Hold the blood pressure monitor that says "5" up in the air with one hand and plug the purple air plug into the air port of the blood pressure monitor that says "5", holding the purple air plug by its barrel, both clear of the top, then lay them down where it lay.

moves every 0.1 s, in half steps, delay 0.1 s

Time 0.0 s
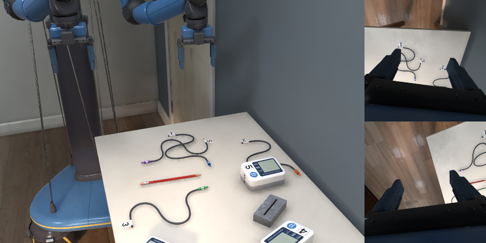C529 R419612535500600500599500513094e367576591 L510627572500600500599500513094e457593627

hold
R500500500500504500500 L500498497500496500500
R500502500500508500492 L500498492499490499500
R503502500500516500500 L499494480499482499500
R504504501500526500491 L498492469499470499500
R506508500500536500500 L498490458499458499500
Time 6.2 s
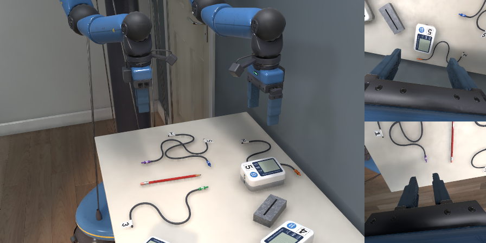C529 R469635511499600500525500403031e422587574 L548628484500600500469500595094e519576558

R500540500e500540500 L500540500e500540500
R500538500e500540500 L500538500e500540500
R500538500e500540500 L500538500e500540500
R500538500e500540500 L499538502e500540500
R500540500e500540500 L499538502e500540500
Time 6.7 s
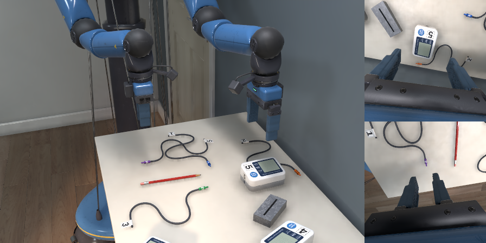C529 R469646511499600500525500403031e422598574 L548639484500600500469500595094e519588558

R500538500e500540500 L500538500e500540500
R499538502e500542500 L500540500e500540500
R500538500e500540500 L500538500e500540500
R500540500e500540500 L500538500e500540500
R500538500e500540500 L500538500e500540500
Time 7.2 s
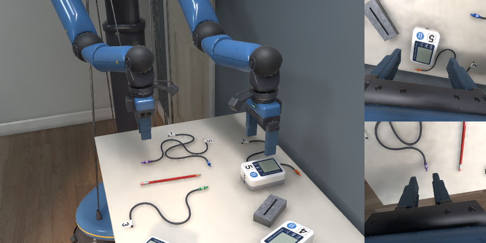C529 R469657511499600500525500403031e422609574 L548650484500600500469500595094e519599558

R499534502e500540500 L499534502e500540500
R499524502e501536498 L499522502e500536500
R500512500e501520498 L500510500e500520500
hold
hold
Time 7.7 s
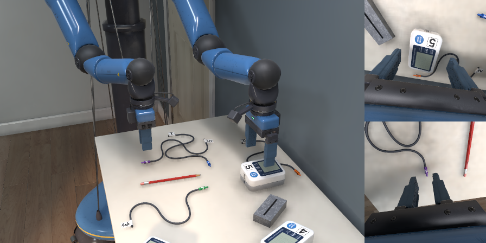C529 R469665511499600500525500403031e422619574 L548658484500600500469500595094e519608558

R501500503
hold
R500500500500500500497
R500508500 L498506499
R502518501 L497512498
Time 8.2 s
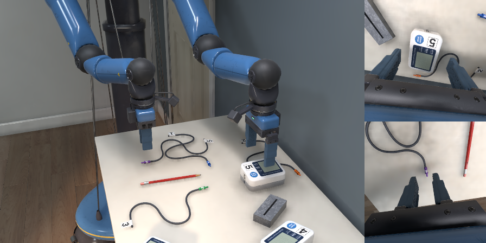C529 R469664511499600500525500403031e422618574 L548658484500600500469500595094e519608558

R506532502 L494522498
R509546501500500500490 L492532497
R506552502 L495540497500502500500
R504546501 L497542498
R503534499 L497538498
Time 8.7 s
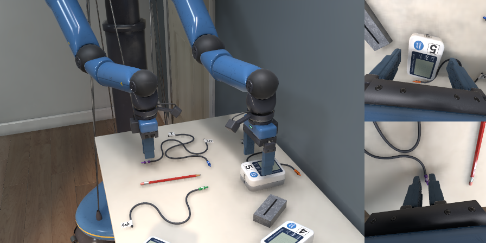C529 R471674511499600500525500403018e422618574 L547665483500600500469500595094e518608558

R500522500 L498534499
R499512502 L500524500
L499516502
R500504500 L500508500
hold
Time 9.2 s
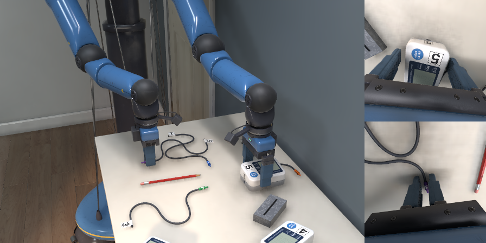C529 R471680511499600500525500403018e422618574 L547673483500600500469500595094e518607557

hold
R499504502500500500482 L500500500500500500460
L500500500500500500460
L500500500500500500460
hold
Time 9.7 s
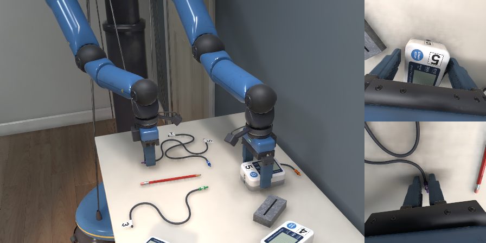C529 R471680511499600500525500403018e422618574 L547674483500600500469500595094e518607557

L500500500500500500460
L500500500500500500490
R500504500 L500500500500500500490
L500500500500500500490
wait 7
L503500499
hold
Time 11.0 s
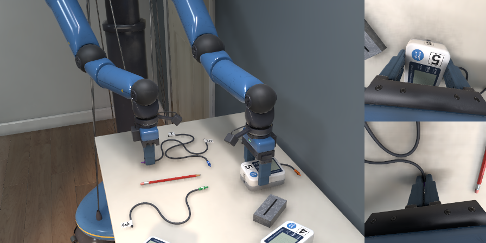C529 R471680511499600500525500403007e422618574 L547674483500600500470500595074e518608557

hold
R500502500
R499494497500496500500 L500492500
R498482496500494500500 L500480500
R497460493500490500500 L500460500
R495442489500486500500 L497444501
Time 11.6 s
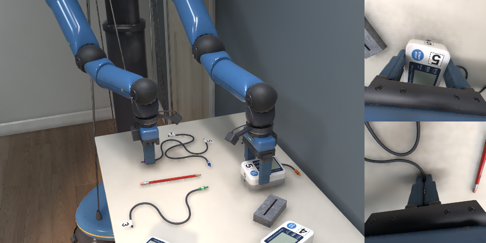C529 R471678511499600500528500404007e422618574 L547672483500600500469500595074e518608558

R495426487500480500500 L494430498497506501500
R494418488500476500500 L488424496492512502500
R495420494497474501500 L480424494486520503500
R498424499496470499500 L472426491482528502500
R501426506491466496500 L466426489477536501500
